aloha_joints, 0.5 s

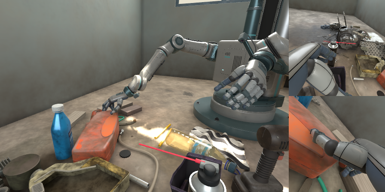R joints 106 5 23 63 -100 -32 109, 749 -140 55, 19 -4 -98, 96 -21 20, 33, tips 99 56 75, 22 103 119, 4 105 123, -11 46 113, -26 53 106. L joints 144 108 50 142 19 90 -93, 490 324 295, 62 -35 -70, -51 -86 -2, 93, tips 15 10 122, 21 -103 119, 4 -105 123, -13 -106 119, -28 -102 98. Torso joints 18. Camera 841 661 426, -30 -90 -32, -95 31 2
[2.520, 1.879, 0.869, 2.483, 0.324, 1.568, -1.626, 1.00, 0.015, 0.010, 0.122, 0.021, -0.103, 0.119, 0.004, -0.105, 0.123, -0.013, -0.106, 0.119, -0.028, -0.102, 0.098, 1.847, 0.088, 0.409, 1.097, -1.746, -0.553, 1.901, 0.36, 0.099, 0.056, 0.075, 0.022, 0.103, 0.119, 0.004, 0.105, 0.123, -0.011, 0.046, 0.113, -0.026, 0.053, 0.106, 0.018]

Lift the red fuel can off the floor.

[2.520, 1.878, 0.869, 2.483, 0.324, 1.568, -1.626, 1.00, 0.015, 0.010, 0.122, 0.021, -0.103, 0.119, 0.004, -0.105, 0.123, -0.013, -0.106, 0.119, -0.028, -0.102, 0.098, 1.917, 0.062, 0.419, 1.170, -1.664, -0.656, 1.974, 0.36, 0.100, 0.055, 0.075, 0.022, 0.104, 0.119, 0.004, 0.105, 0.123, -0.011, 0.046, 0.113, -0.021, 0.051, 0.105, 0.018]
